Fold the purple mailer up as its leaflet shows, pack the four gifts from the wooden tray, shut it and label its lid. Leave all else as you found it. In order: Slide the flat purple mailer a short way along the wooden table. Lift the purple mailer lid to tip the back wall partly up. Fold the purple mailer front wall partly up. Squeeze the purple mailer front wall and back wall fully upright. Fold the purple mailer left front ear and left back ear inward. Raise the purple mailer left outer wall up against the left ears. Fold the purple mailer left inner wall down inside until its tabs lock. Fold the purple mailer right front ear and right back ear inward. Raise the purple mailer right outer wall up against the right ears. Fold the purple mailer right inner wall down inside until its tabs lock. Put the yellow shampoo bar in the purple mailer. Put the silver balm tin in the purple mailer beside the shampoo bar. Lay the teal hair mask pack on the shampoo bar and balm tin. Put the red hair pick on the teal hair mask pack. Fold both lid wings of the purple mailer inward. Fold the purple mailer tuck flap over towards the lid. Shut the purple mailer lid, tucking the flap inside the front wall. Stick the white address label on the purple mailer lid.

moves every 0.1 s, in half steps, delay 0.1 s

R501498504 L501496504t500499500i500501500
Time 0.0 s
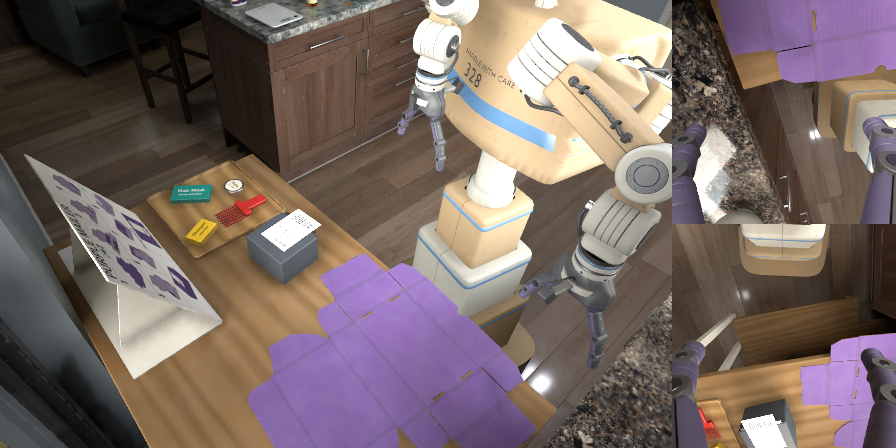C545 R545651462500600500547500412126t500426646i500574647e528567513 L590664358500600500453500588126t500575646i500426647e575575406

L477494498490510509500t500488500i500512500
L442490491476526519500
L409486485463542531500t500489500i500511500
L389484480454550537500t500493500i500511500
L382484475451554540500t500494500i500511500
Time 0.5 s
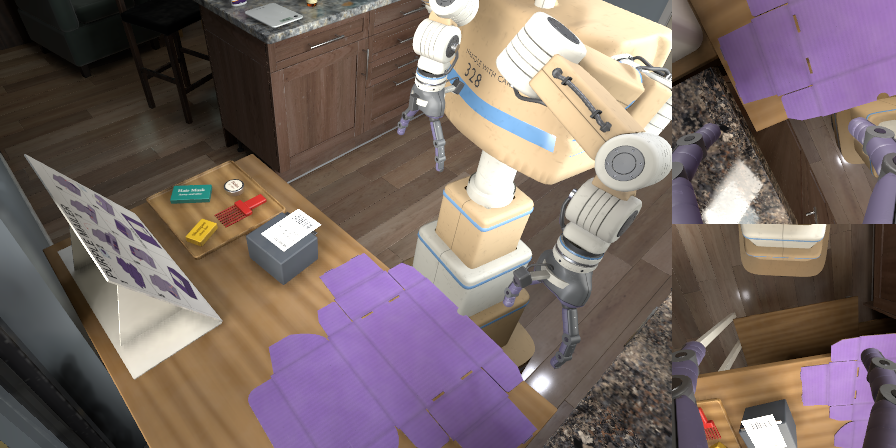C545 R545651463500600500547500412126t500426646i500574647e528567513 L576662354483597483472511595106t500561646i500439647e573575413

L379484474451554540500t500495500e489516513
L381486471451554542500t500494500i500504500e494520491
L379486472449554542500t500501500
L381486471451554542500t500497501i500513500
L381486471451556542500t500498500i500501500
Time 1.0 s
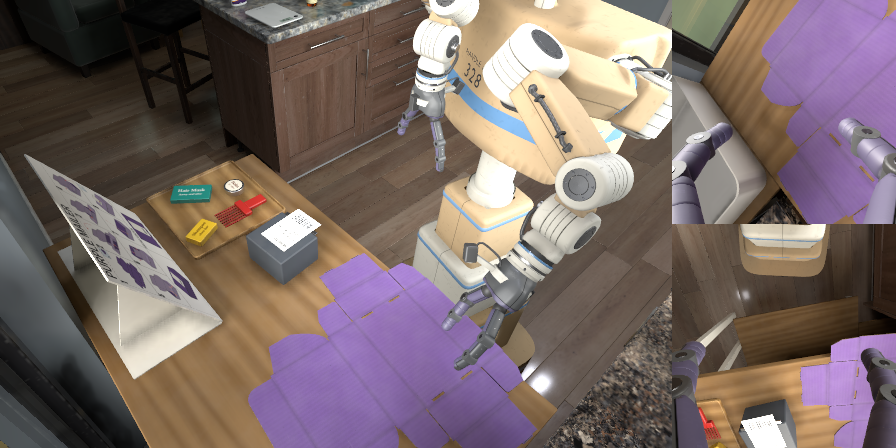C545 R545651462500600500547500412126t500426646i500574647e528567513 L543658346439571465507549587090t500555647i500449647e570580415

L378486470450556544500t500498500i500501500e511562423
L380486467450554544500t500498499i500495500e515584422
L384486466451552542500e516608434
L391488471454548539500e522612441
L402490480460544535500e536600441
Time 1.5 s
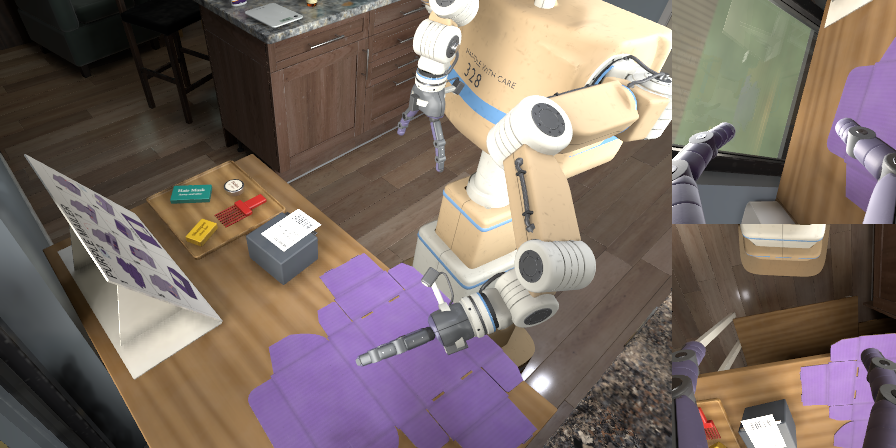C545 R545651462500600500547500412126t500426646i500574647e528567513 L510655337406530482517585550085t500551646i500450647e572599398

L426490486470534527500e542576441
L443492488475526521500e558572439
L463490491482518517500e557562448
L485492498e536540472
Le514514490
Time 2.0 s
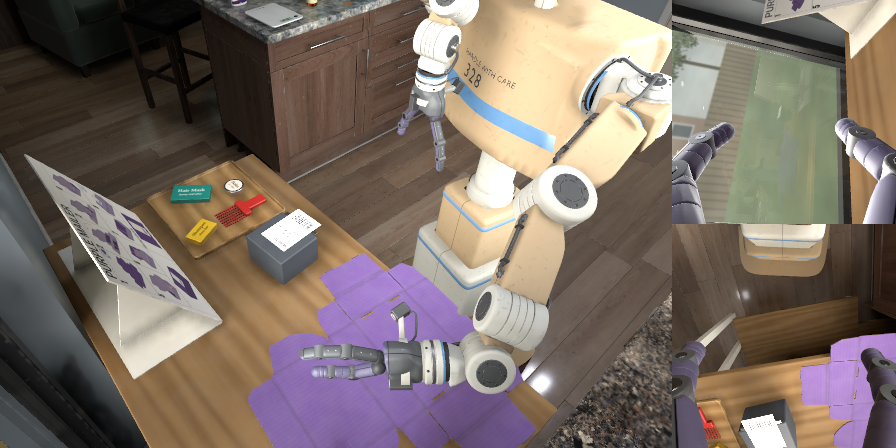C545 R545651462500600500547500412126t500426646i500574647e528567513 L493653333400509504510596525085t500551646i500450647e583619384

L503494505
hold
hold
hold
hold
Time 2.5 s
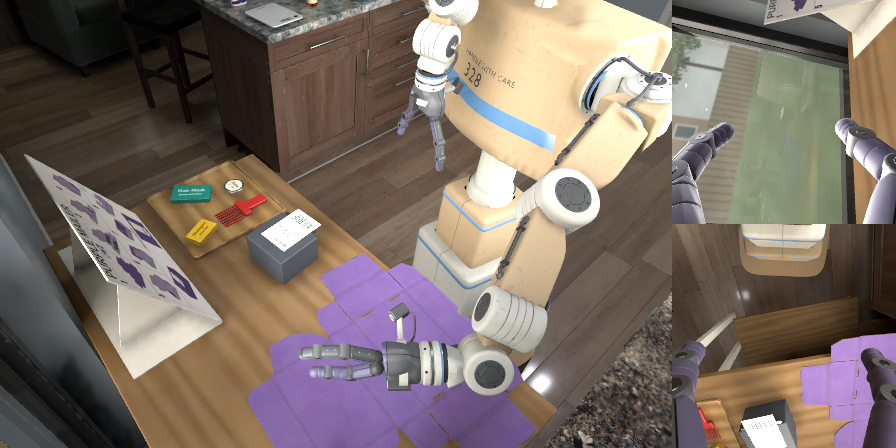C545 R545651463500600500547500412126t500426646i500574647e528567513 L493653333400508503509596525085t500551646i500450647e584620383

L505496503498500499500
L506498498497498495500
L507498496496498493500e500502500
L508498492496498491500e499504502
L510496489495498489500e502502499
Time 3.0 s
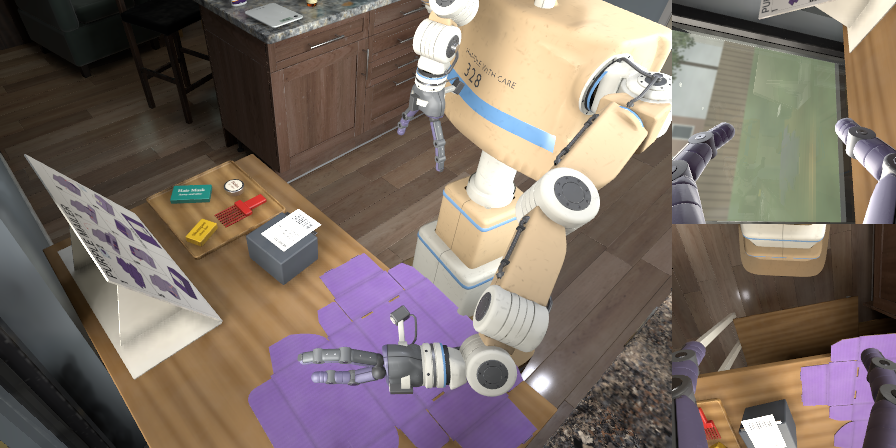C545 R545651462500600500547500412126t500426646i500574647e528567513 L494653331401512502512597523085t500551646i500450647e584620383

L510494485492496486500e502498499
L509490481490496484500e497498503
L507484480490496484500e495498503
L506476482488496485500e497498503
L505468480485494483500e493494506
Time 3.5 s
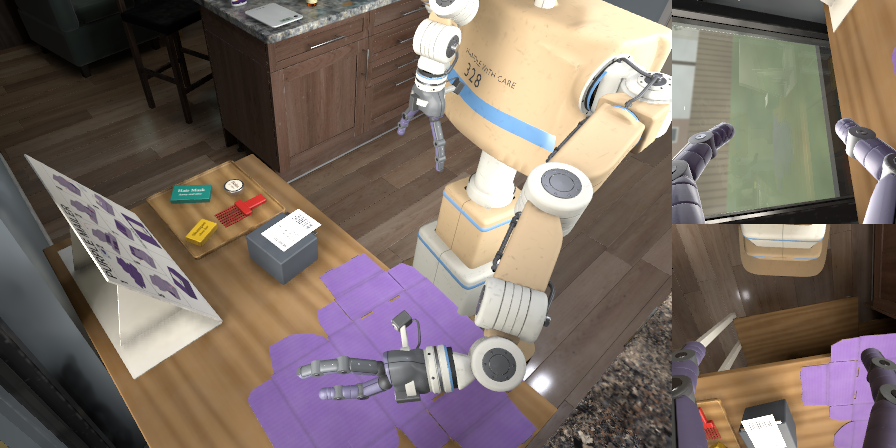C545 R545651463500600500547500412126t500426646i500574647e528567513 L495652325403525498525596516085t500551646i500450647e582619384

L500458484483494484500e493492506
L495450489481496484500e493492506
L492442492479496485500e493488506
L487436497478496485500e494490508
L485432504478496485500e495490505
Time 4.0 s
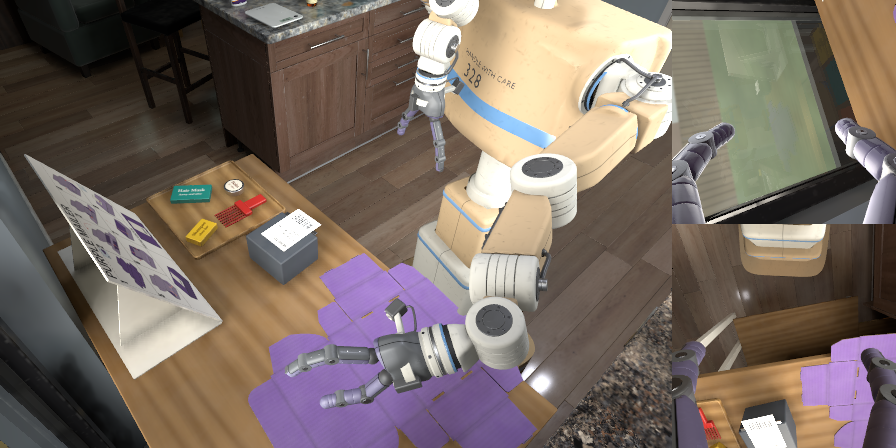C545 R545651462500600500547500412126t500426646i500574647e528567513 L494641320409539489539592502085t500551646i500450647e579616387

L484434508475494484500e492488508
L483436515475494484500e493490506
L482438519475494484500e497490503
L479442524475492482500e497486503
L475446531473492482500e495484505
